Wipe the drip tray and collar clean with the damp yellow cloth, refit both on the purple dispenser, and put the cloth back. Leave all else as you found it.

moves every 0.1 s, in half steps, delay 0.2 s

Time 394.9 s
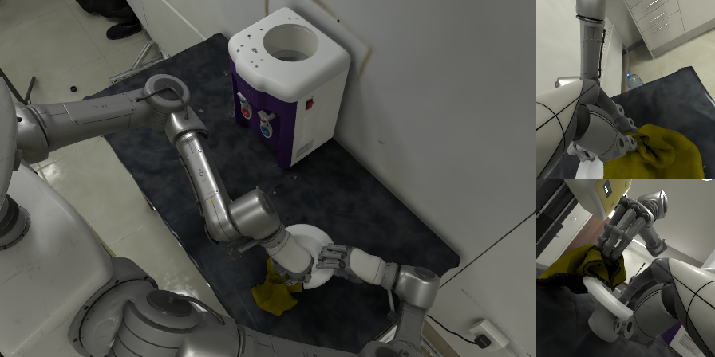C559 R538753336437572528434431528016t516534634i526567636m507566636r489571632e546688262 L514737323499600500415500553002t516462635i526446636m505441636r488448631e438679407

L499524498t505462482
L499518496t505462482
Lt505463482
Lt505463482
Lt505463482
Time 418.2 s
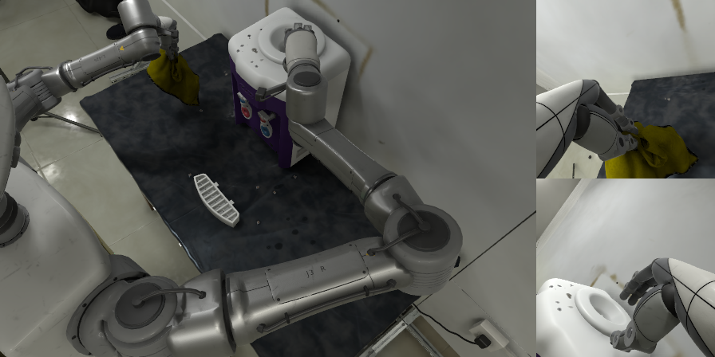C559 R514662430501579561501439579049t513518634i524583635m506583635r489584632e553634300 L429710486500600500484500401002t517461635i526447635m508439637r488448631e349695429

R497502432t499491500i500509500m500509500r500509500 Lt505462482
R488508406t498490500i500510500m500510500r500510500 Lt505462482
R473522401496506501500t499491500i500509500m500509500r500509500e511502435 Lt505462482
R449546421486522503500m500506500e499498496 Lt505462482
R426568445478536504500e491502559 Lt505462482
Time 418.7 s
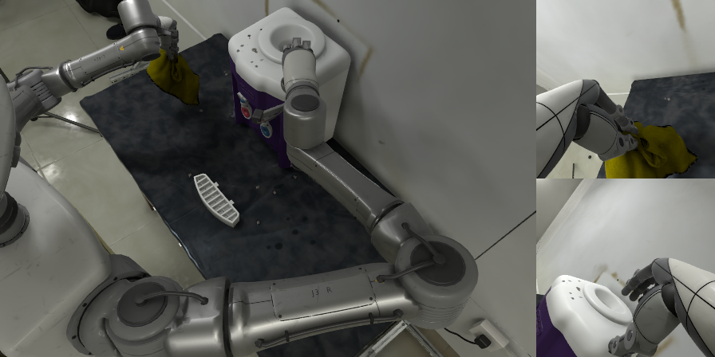C559 R511665412502579561503439579073t511506634i524596636m506596636r489597632e555635285 L429709486500600500484500401002t517461635i526447635m508439637r488448631e349695429

R413582466474542506500e480518611 Lt505462482
R410586474474542506500e467534638 Lt505462482
R413590477475540503500e452548649 Lt505462482
R417594475478538504500e440564640 Lt505462482
R421598476481536507500e434576621 Lt505462482
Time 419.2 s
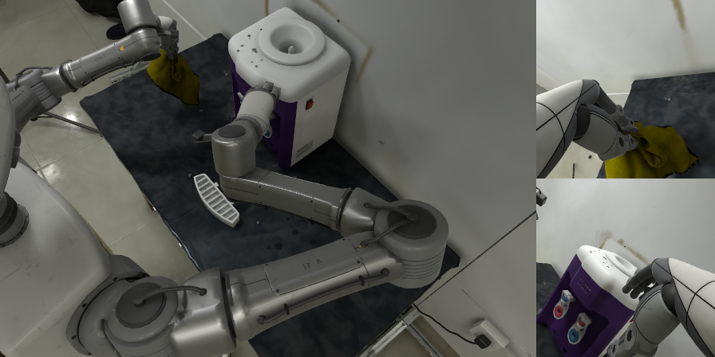C559 R490687401515590541536457583078t511504634i524598635m506599636r489599632e549643312 L429710486500600500484500401002t517461635i526447635m508439637r488448631e349695430

R425600479482534509500e429588602 Lt505462482
R427604480482532509500e427600581 Lt505462482
R432604480483534511500e423596565 Lt505462482
R434606481483536511500e421570562 Lt505462482
R441606483485532510500e429532559 Lt505462482
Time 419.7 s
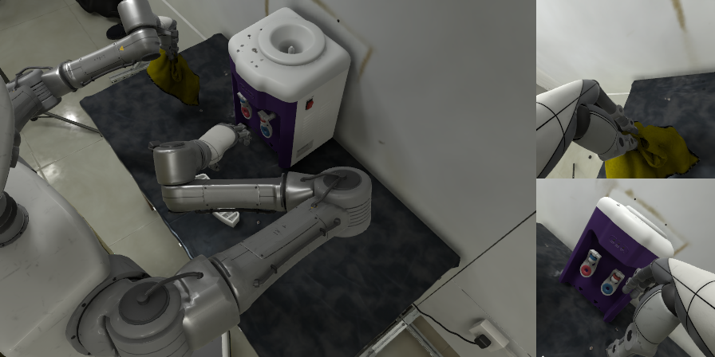C559 R471715394516597520565475572078t511504634i524598635m506599636r489599632e529667337 L429710486500600500484500401002t517461635i526447636m508439637r488448631e349695429

R457602485491518506500e448512542 Lt505462482
R474590489e467522520 Lt505462482
R491570493e482528503 Lt505462482
R499546496 Lt505462482
R501520497 Lt505462482
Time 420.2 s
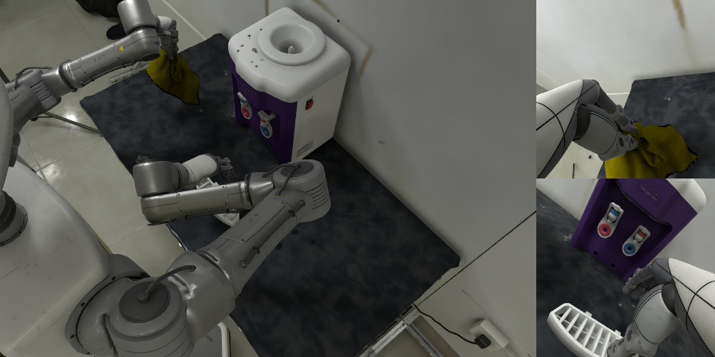C559 R461742391514598511576482563078t511504634i524598635m506599636r489599632e516676346 L429710486500600500484500401002t517461635i526447636m508439637r488448631e349695430

Lt505462482
Lt505462482
Lt505462482
Lt505462482
Lt505462482
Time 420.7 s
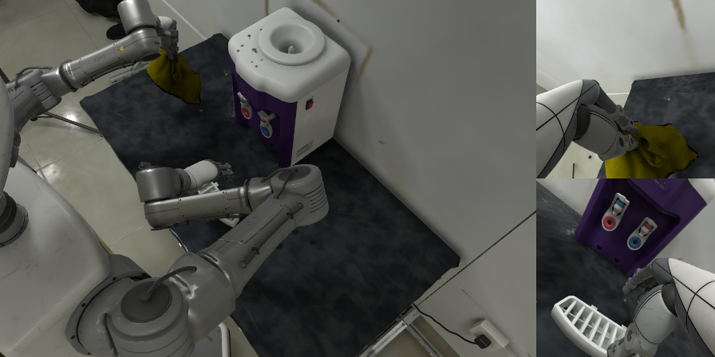C559 R461744391514598511576482563078t511504634i524598635m506599636r489599632e516677346 L429710486500600500484500401002t517461635i526447636m508439637r488448631e349695429

Lt505462482
Lt505462482
Lt505462482
Lt505462482
Lt505462482
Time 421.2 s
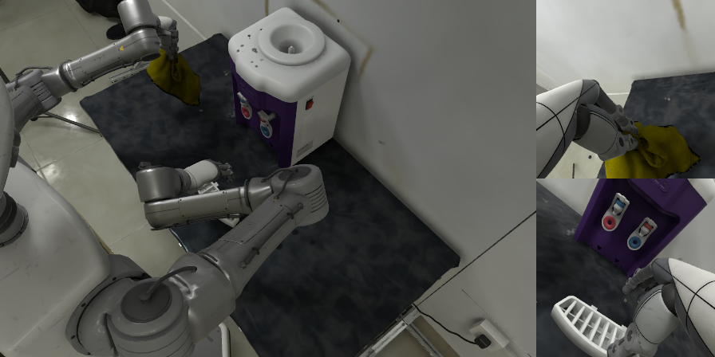C559 R461744391513598511576483563078t511504634i524598635m506599636r489599632e516677346 L429710486500600500484500401002t517461635i526447636m508439637r488448631e349695430

Lt505462482
Lt505462482
Lt505462482
Lt505462482
Lt505462482
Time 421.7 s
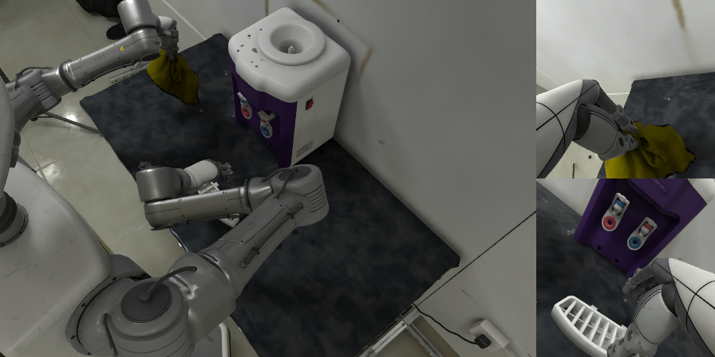C559 R461744391513598511576483563078t511504634i524598635m506599636r489599632e516677346 L429710486500600500484500401002t517461635i526447636m508439637r488448631e349695430

Lt505462482
Lt505462482
Lt505462482
Lt505462482
Lt505462482
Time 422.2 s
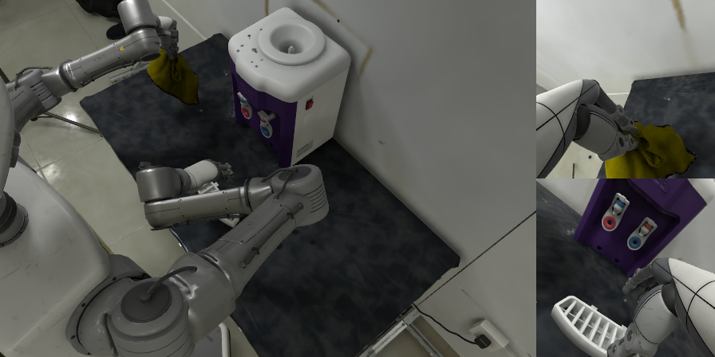C559 R461744391513598511576483563078t511504634i524598635m506599636r489599632e516677346 L429710486500600500484500401002t517461635i526447636m508439637r488448631e349695430

Lt505462482
Lt505462482
Lt505462482
Lt505462482
Lt505462482
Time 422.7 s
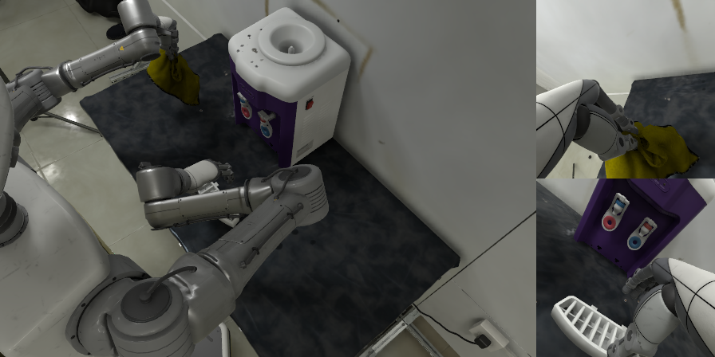C559 R461744391513598511576483563078t511504634i524598635m506599636r489599632e516677346 L429710486500600500484500401002t517461635i526447636m508439637r488448631e349695430

Lt505462482
Lt505462482
Lt505462482
Lt505462482
Lt505462482
R500516496500502500500 Lt505462482
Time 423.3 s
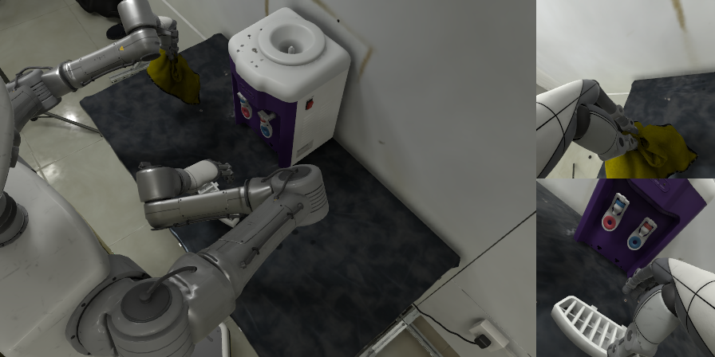C559 R461744391513598511576483563078t511504634i524598635m506599636r489599632e516677346 L429710486500600500484500401002t517461635i526447636m508439637r488448631e349695430

R501540497500504500500 Lt505462482
R501550497e490526496 Lt505462482
R501546497500502500500e492520497 Lt505462482
R501540497e493518494 Lt505462482
R500536496e493518494 Lt505462482
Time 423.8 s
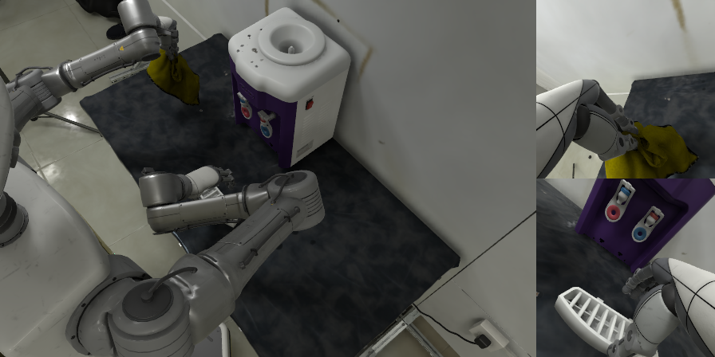C559 R461754391514599510577483562078t511504634i524598635m506599636r489599632e514682345 L429710486500600500484500401002t517461635i526447636m508439637r488448631e349695430

R500532496e494516496 Lt505462482
R500532496e494516496 Lt505462482
R501520497e497510497 Lt505462482
Re499502498 Lt505462482
R501500497 Lt505462482
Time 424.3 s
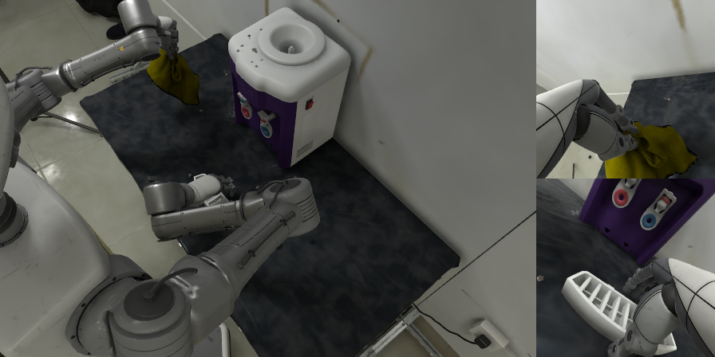C559 R461763391514599510577483561078t511504634i524598635m506599636r489599632e512687344 L429710486500600500484500401002t517461635i526447636m508439637r488448631e349695429

Lt505462482
Lt505462482
Lt505462482
R500498500 Lt505462482
Lt505462482
Lt505462482
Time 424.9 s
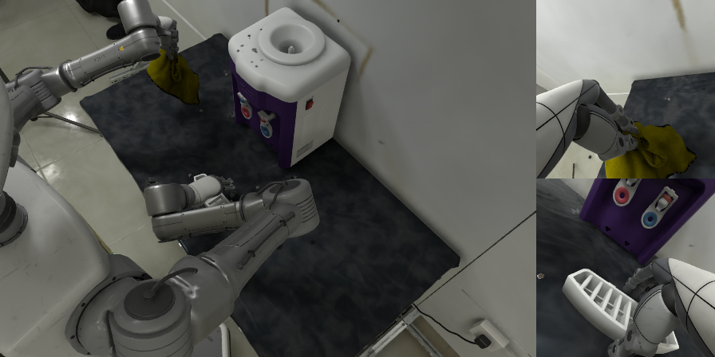C559 R461763391514599510577483561078t511504634i524598635m506599636r489599632e512687344 L429710486500600500484500401002t517461635i526447636m508439637r488448631e349695429

R499498498 Lt505462482
Lt505462482
Lt505462482
Lt505462482
Lt505462482
Lt505462482
Lt505462482
Lt505462482
Lt505462482
Lt505462482
Lt505462482
Lt505462482
Lt505462482
Rt500499500i500498500m500498500r500499500 Lt505462482
Rt501503500i500495500m500495500r500496500 Lt505462482
Rt501506500i500492500m500491500r500492500 Lt505462482
Rt502509500i500490500m500490500r500490500 Lt505462482
Rt502509500i500490500m500489500r500489500 Lt505462482
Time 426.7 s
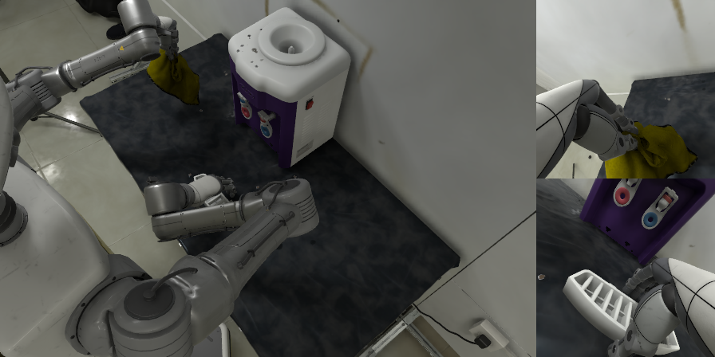C559 R461763391514599510577483561073t511505634i524594635m506595636r489596632e512687344 L429710486500600500484500401002t517461635i526447636m508439637r488448631e349695429

Rt502509500i500489500m500490500r500490500 Lt505462482
Rt502509500i500489500m500490500r500490500 Lt505462482
Rt500504499i500499499m500500499r500499499 Lt505462482
Rt501514499i500497499m500499499r500498499 Lt505462482
Rt502523496i499493498m500498498r500497499 Lt505462482
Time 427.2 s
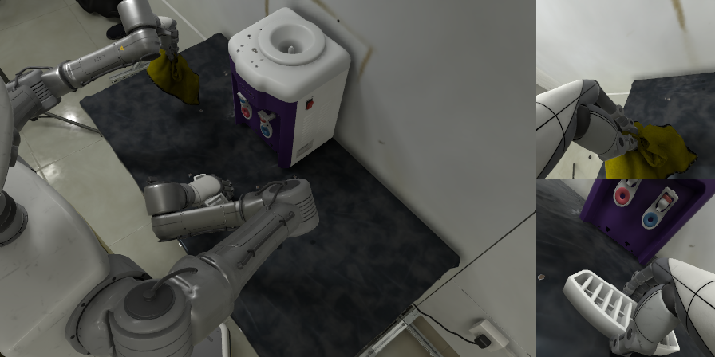C559 R461763391514599510577483561054t512511634i525582636m506582636r489582632e512687344 L429710486500600500484500401002t517461635i526447636m508439637r488448631e349695429

Rt501522497i499490499m500495499r500498500 Lt505462482
Rt502523496i499487498m500491498r500497500 Lt505462482
Rt501523497 Lt505462482
Rt501523497 Lt505462482
Rt501523497 Lt505462482
Rt501523496m500492499 Lt505462482
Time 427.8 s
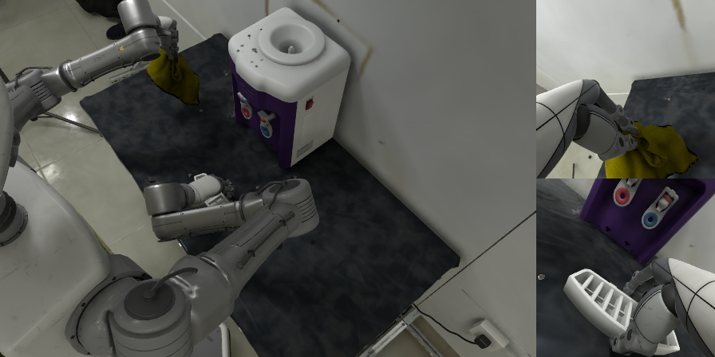C559 R461763391514599510577483561052t513514634i524582635m506583635r489584632e512687344 L429710486500600500484500401002t517461635i526447636m508439637r488448631e349695429

Rt501523496 Lt505462482
R501494497t501523496 Lt505462482
R502478499t501523496 Lt505462482
R502464506t501523496 Lt505462482
R504468522t501523496e504476511 Lt505462482
R511478543t501523496e501474514 Lt505462482
R516490567500498500500t501524496e497472519 Lt505462482
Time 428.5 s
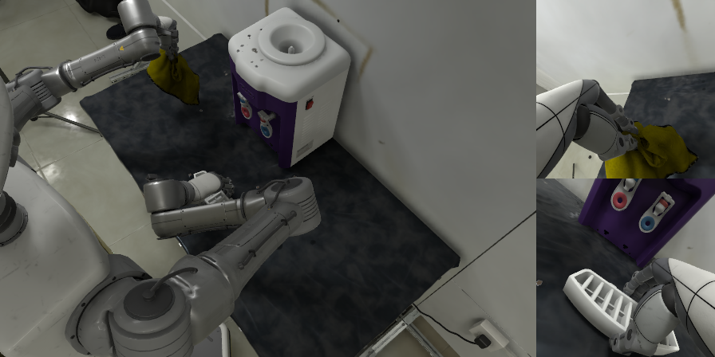C559 R462758393514599510577483561052t513514634i524582635m507583636r489584632e513683345 L429710486500600500484500401002t517461635i526447636m508439637r488448631e349695429

R521496584500496500500t501524496e491472521 Lt505462482
R525500594503494501500t501524496e485478521 Lt505462482
R525500594t501523496e482482520 Lt505462482
R523500579503496501500t501523496e484488515 Lt505462482
R525502563502496499500t501523496e486494512 Lt505462482
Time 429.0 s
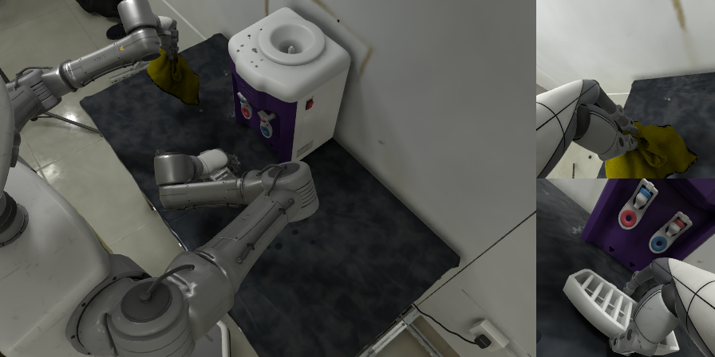C559 R467758414513599510575483563052t513514634i524582635m507583636r489584632e510677350 L429710486500600500484500401002t517461635i526447636m508439637r488448631e349695430

R529506546t501523496e491498506 Lt505462482
R529510536t501523496e494502502 Lt505462482
R531512529t501523496e497504499 Lt505462482
R529510523t501523496 Lt505462482
R517504510t501523496 Lt505462482
